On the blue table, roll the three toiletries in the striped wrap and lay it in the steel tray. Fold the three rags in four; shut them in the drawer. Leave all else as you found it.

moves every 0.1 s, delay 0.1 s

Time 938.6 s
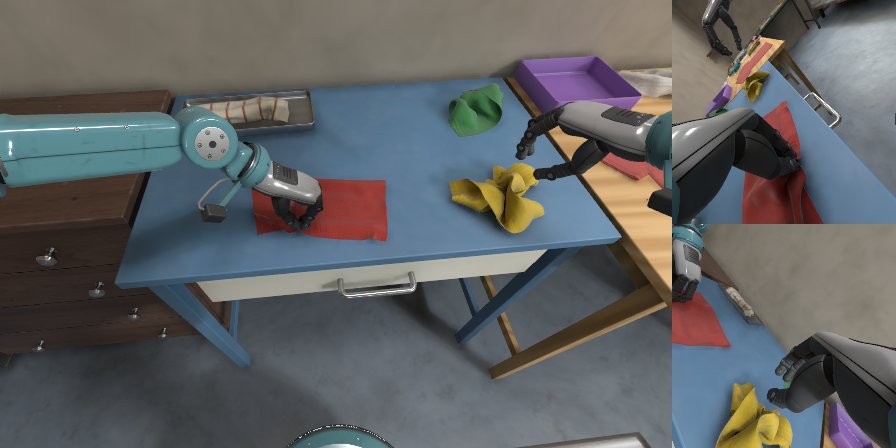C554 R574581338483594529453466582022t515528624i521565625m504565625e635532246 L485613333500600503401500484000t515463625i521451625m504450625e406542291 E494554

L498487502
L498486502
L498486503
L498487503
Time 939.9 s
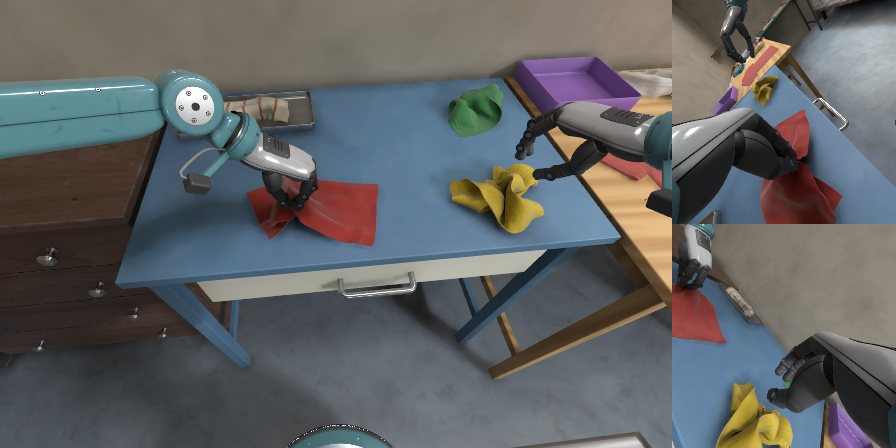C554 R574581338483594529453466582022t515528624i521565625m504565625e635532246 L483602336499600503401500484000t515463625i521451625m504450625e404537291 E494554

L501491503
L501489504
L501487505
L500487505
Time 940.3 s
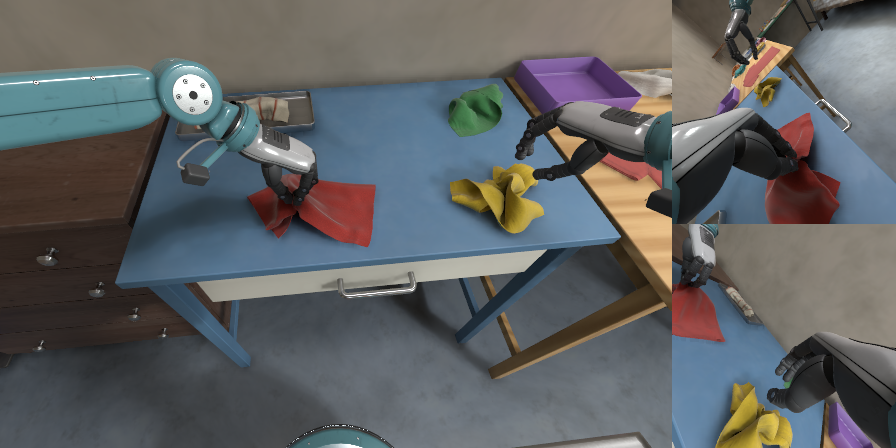C554 R574581338483594529453466582022t515528624i521565625m504565625e635532246 L483599337500600503401500484000t515463625i521451625m504450625e405536291 E494554

L500487505501500500500
L501487505
L501487505
L500487505
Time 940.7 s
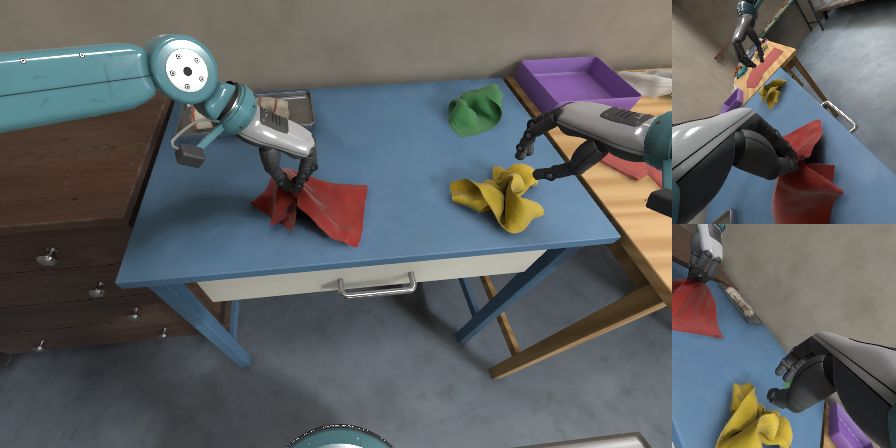C554 R574581338483594529453466582022t515528624i521565625m504565625e635532246 L483593339500600504401500484000t515463625i521451625m504450625e405534291 E494554

L500489504
L501493503
L500497501
hold
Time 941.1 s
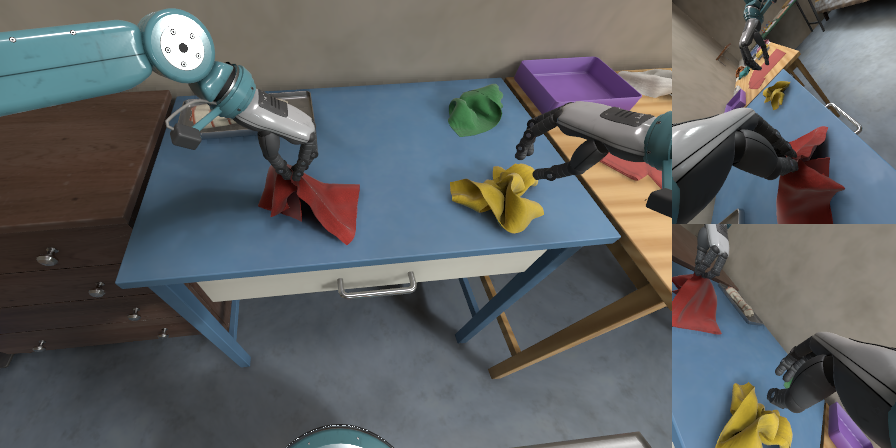C554 R574581338483594529453466582022t515528624i521565625m504565625e635532246 L484589341500600504401500484000t515463625i521451625m504450625e406532292 E494554

hold
L500500500
hold
hold
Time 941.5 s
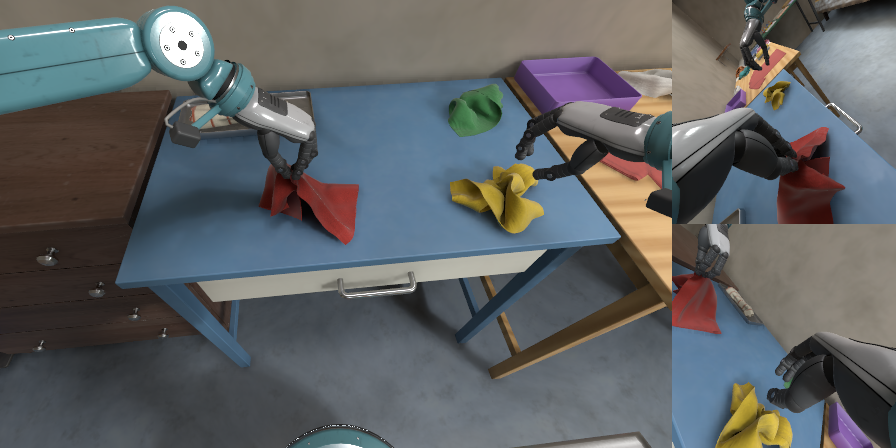C554 R574581338483594529453466582022t515528624i521565625m504565625e635532246 L483588341500600504401500484000t515463625i521451625m504450625e406532292 E494554

hold
hold
R493503501499502499500t500496500i500504500m500504500 L500500500500501499500
R486506501498504499500t500494500i500506500m500506500 L500500500500501498500
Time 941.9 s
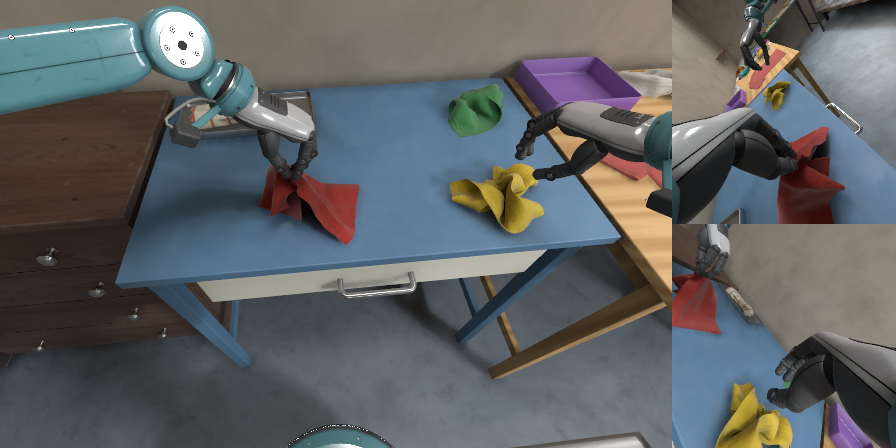C554 R574582338483594529453466582022t515528624i521565625m504566625e635532246 L483588341500600504401500484000t515463625i521451625m504450625e406532292 E494554

R477508503497505500500 L499500501500500497500
R472510504496507500500 L499500501500500497500e496501498
R469512504496508500500 L500500500500500497500e496501498
R469512504496509499500 L500500500500500496500e496503498
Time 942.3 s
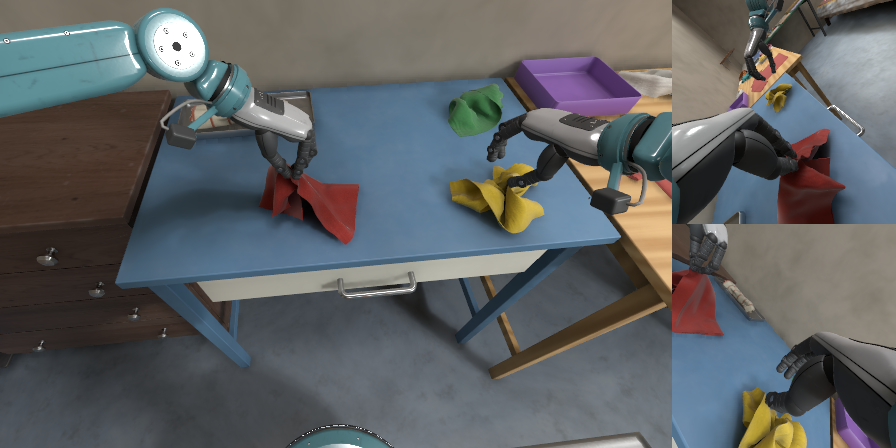C554 R564585339486596526461471587033t515523624i521571625m504571625e633541253 L483588341504600504401504485000t515463625i521451625m504450625e405533291 E494554

R468511503496508499500 L499500500500500496500
R468512504496508500500e478532532 L498500500500500497500
R469513504496508500500e475529532 L499500500499500497500
R469512504496508499500e472528531 L500500500499500496500
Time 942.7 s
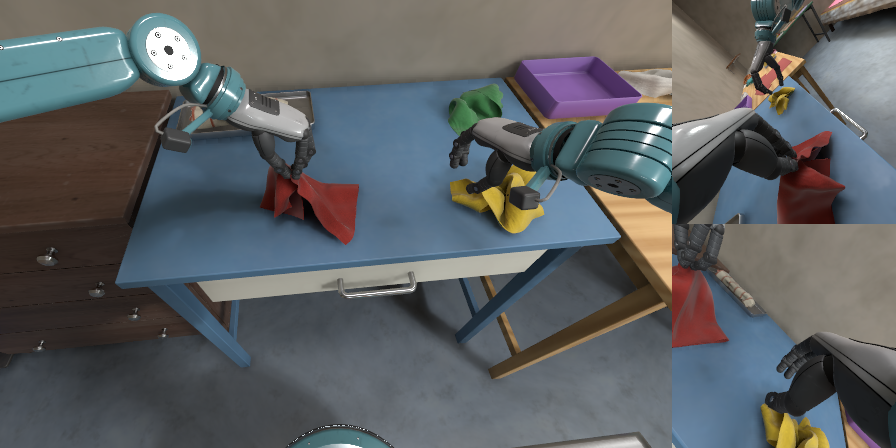C554 R551591341489597521472476593033t515523624i521571625m504571625e626556266 L483588341509600504402509485000t515463625i521451625m504450625e403534290 E494554

R469512503496508499500 L499501500500500496500
R469512504496508499500 L499500500500500497500
R469513504496508499500 L499500500500500497500
R469512504496508500500 L500500501500500496500
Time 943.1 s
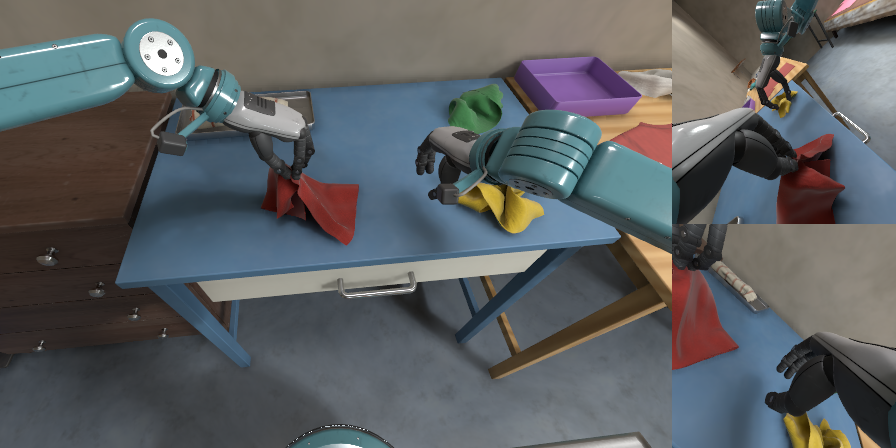C554 R538596342492598517483482597033t515523624i521571625m504571625e613568279 L483588341514599503402514485000t515463625i521451625m504450625e402537289 E494554

R472511503497507500500
R476510502497506499500 L500500500500500498500
R481509502497506499500 L500499499500500498500
R483509502498505499500 L499500499500500498500
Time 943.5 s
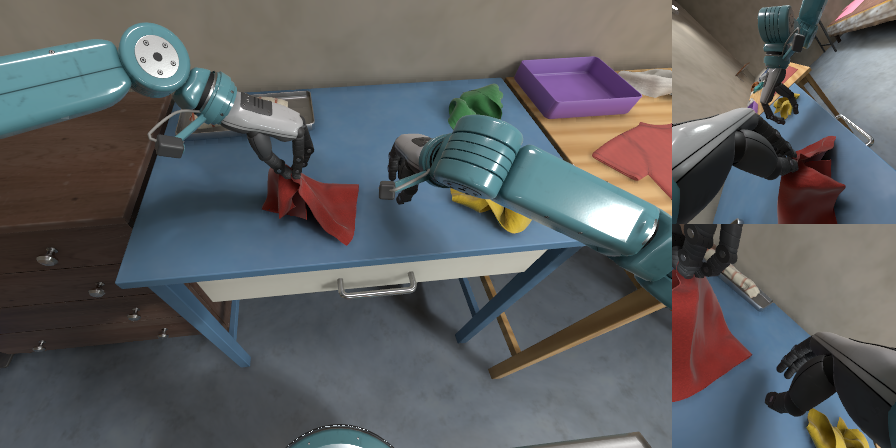C554 R527601343495599512493488599033t515523624i521571625m504571625e599575287 L483588341518598503403518485000t515463625i521451625m504450625e401539289 E494554

R484508502498504500500 L499500500500500498500
R484508501498504500500
R484509501498505499500e481503508 L500501500500500499500
R484509502498505499500 L500500500501500498500
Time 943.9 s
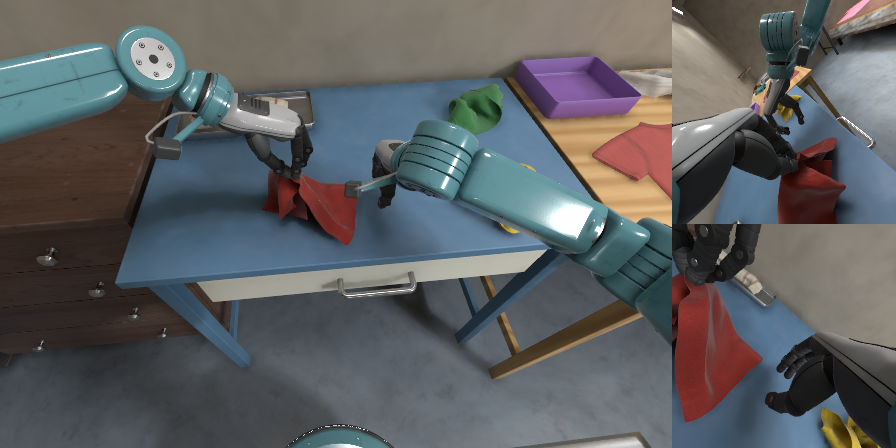C554 R520604344496600509500491600033t515523624i521571625m504571625e590578291 L483588341520598503403520485000t515463625i521451625m504450625e400540288 E494554

R484508502498504500500 L499500500
R485508501497504500500 L499500500500500499500
R485508501498504499500 L500500500500500499500
R484508502498505499500 L500500500500500498500
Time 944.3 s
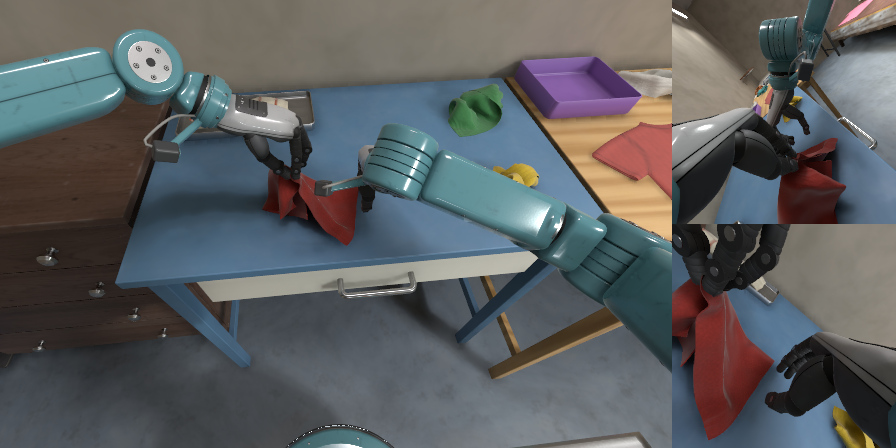C554 R513608344497600506506495600033t515523624i521571625m504571625e581579294 L483588341522597503404522485000t515463625i521451625m504450625e399541288 E494554

R486508502498504499500
R488507501498503500500 L500500500500500499500
R492507501499502500500
R496507501
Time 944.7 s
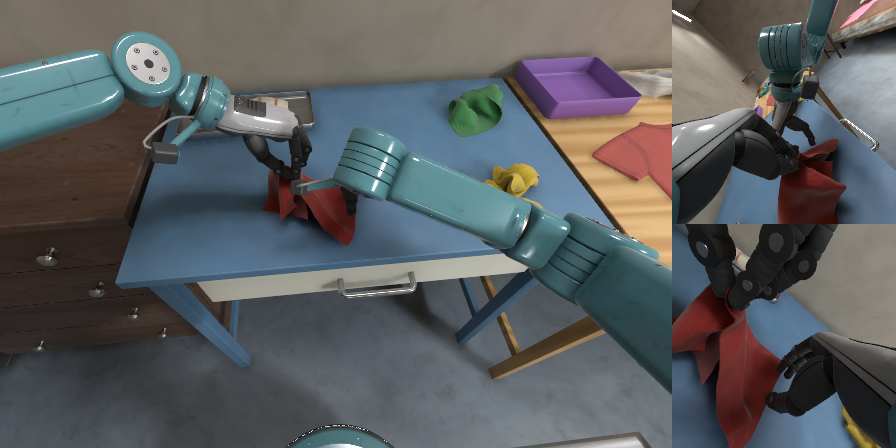C554 R507611345498600503512497599033t515523624i521571625m504571625e574581295 L483588341524597504404524485000t515463625i521451625m504450625e399542287 E494554

R498507501500500499500
R498507500
R498506500
R498506501
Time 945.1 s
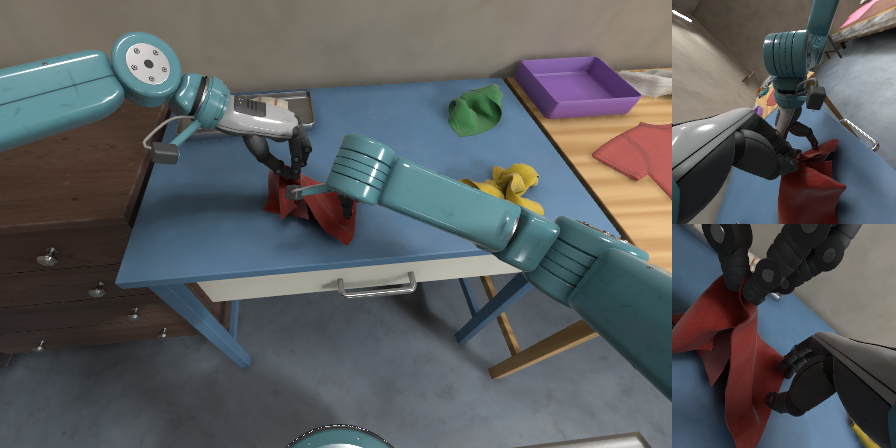C554 R506614345499600503512497599033t515523624i521571625m504571625e572582295 L483588341524597504404524485000t515463625i521451625m504450625e399542287 E494554

R498505501
R499504500500500499500
hold
R500500500
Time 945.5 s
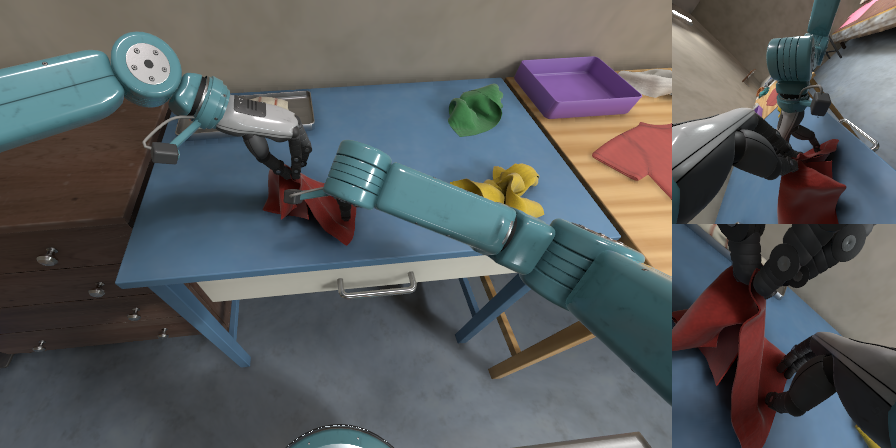C554 R506616345500600503512497599033t515523624i521571625m504571625e571582294 L483588341524597504404524485000t515463625i521451625m504450625e399542287 E494554

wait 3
Rt500499501
hold
R500499501
hold
R500500500
Rt500500499
hold
Rt500505500i500497500m500498500
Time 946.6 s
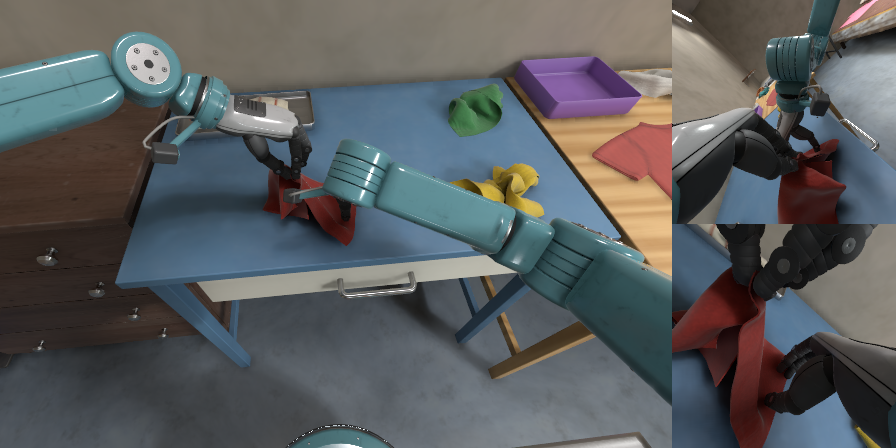C554 R506616346500600503512497599034t515522624i521571625m504571625e571582295 L483588341524597504404524485000t515463625i521451625m504450625e399542287 E494554

R500502500i500495500m500495500
R500503501i500495500
R500504501t500505500i500495500m500495500
R500505501t500506500i500495500m500495500
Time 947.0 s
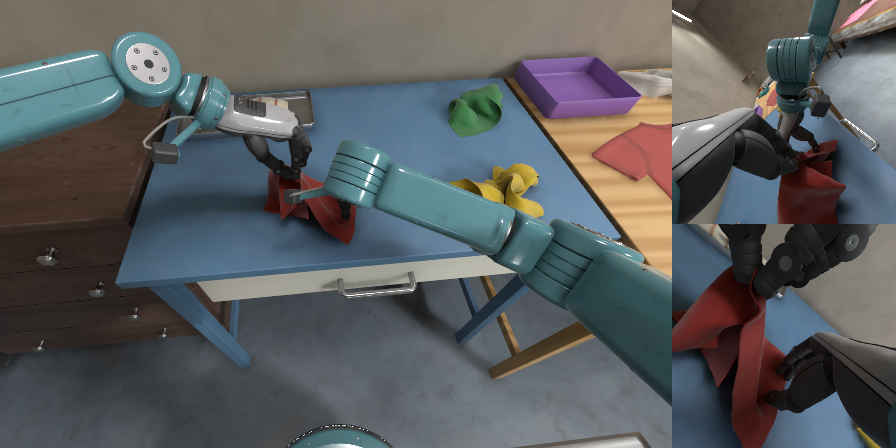C554 R506616346500600503512497599026t515526625i521566625m504567625e571582295 L483588341524597504404524485000t515463625i521451625m504450625e399542288 E494554

Ri500495500m500495500
Rt501506499i500495500m500495500
Rt501507499i500495500m500495500
Ri500494500m500495500
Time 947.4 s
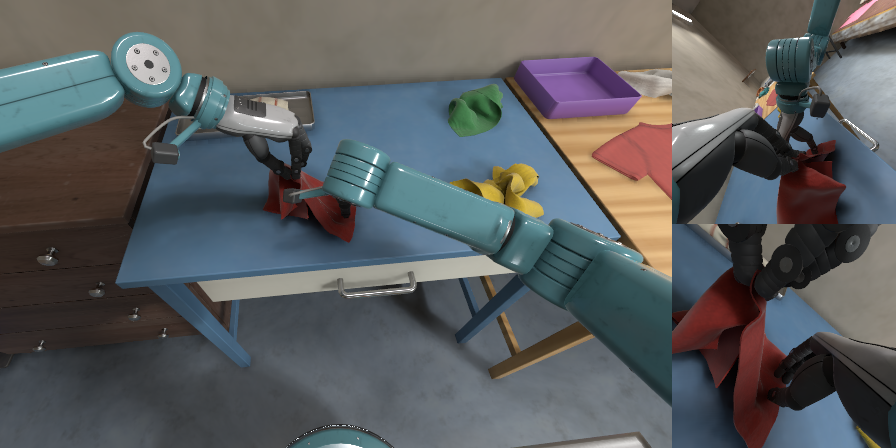C554 R505616346500600503512497599015t515530625i521560626m504561625e570582295 L483588341524597504404524485000t515463625i521451625m504450625e399542288 E494554

Ri500494500m500495500
R501504500t500499500i500494500m500495500
Ri500493499m500495500
Ri500493499m500494500
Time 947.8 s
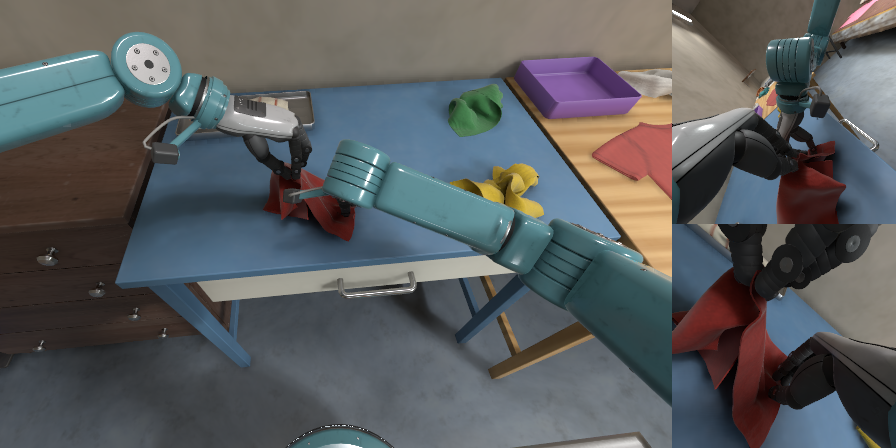C554 R505616346500600503512497599008t515532624i521554626m504555626e570582295 L483588341524597504404524485000t515463625i521451625m504450625e399542287 E494554

Ri500494499m500494500 L500500500
Rm500494500
R501505500t501505499i499498499m500499499
R501505500500500500500t501511497i499495498m500498498
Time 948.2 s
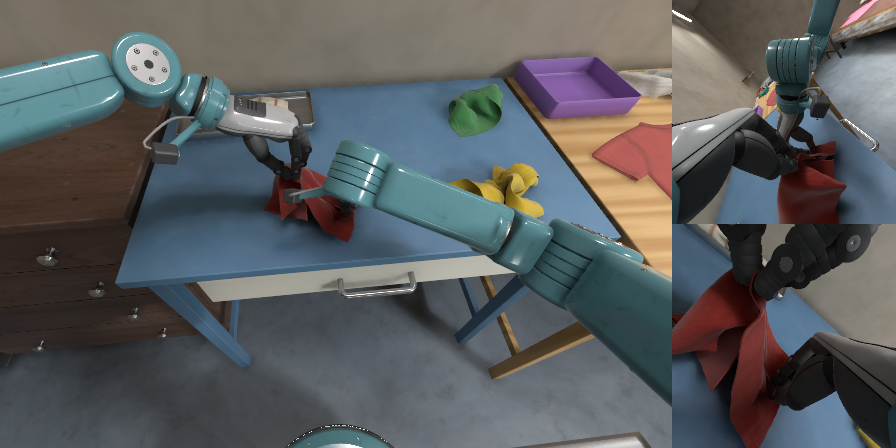C554 R506616346500600503512497599002t514531624i521547624m504549626e570582295 L483588341524597504404524485000t515463625i521451625m504450625e399542287 E494554

Rt502517496i499493497m500496498
Rt503518495i499492497m500495498
hold
hold
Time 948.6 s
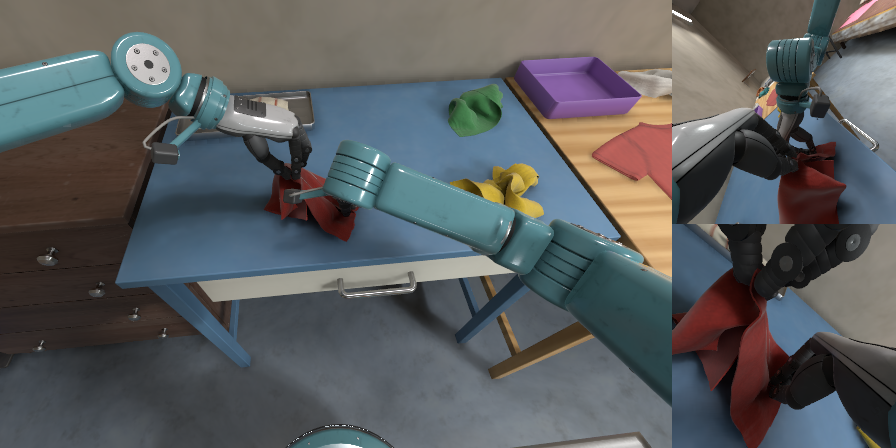C554 R505616346500600503512497599000t514533624i521546624m504548625e571582295 L483588341524597504404524485000t515463625i521451625m504450625e399542288 E494554

R501505501
R501505502m501495498
Ri498491496
R501504502
Rt503517495
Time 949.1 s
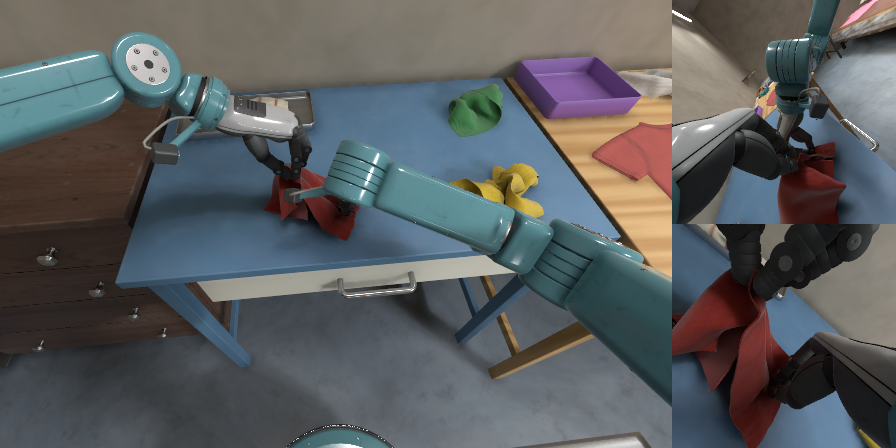C554 R505616346500600503512497599000t514533624i520547625m504548625e571582295 L483588341524597504404524485000t515463625i521451625m504450625e399542288 E494554

Rt503517495
R502504502i500490496
hold
hold
R501505501
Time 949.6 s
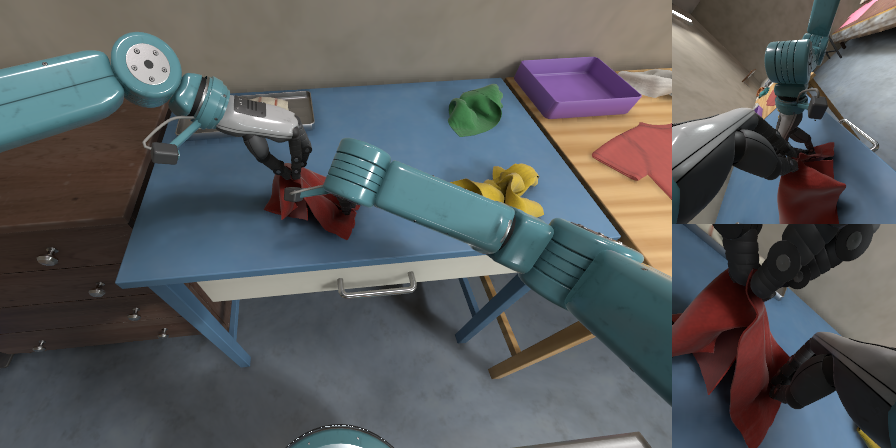C554 R506616347500600503512497599000t514533624i521547624m504547625e571582295 L483588341524597504404524485000t515463625i521451625m504450625e399542288 E494554

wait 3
R501504500
hold
hold
R504504501 L501502500
R507503502500500500500 L502504500
R511502503500500501500 L503506499
R514501503500499502500 L503507498500500501500
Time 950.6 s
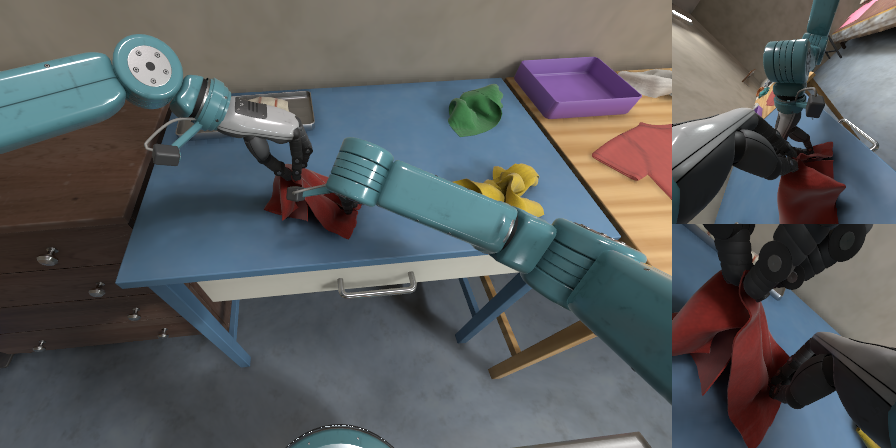C554 R507616347500600503512497599000t514533624i521547624m504547625e572582295 L484589341524597504404524485000t515463625i521451625m504450625e399542288 E494554

R515500502 L504508498
R515500502500499501500 L504508498500500501500
R515499503500499501500 L504508498500500501500
R515499503500499502500 L504508498500500501500
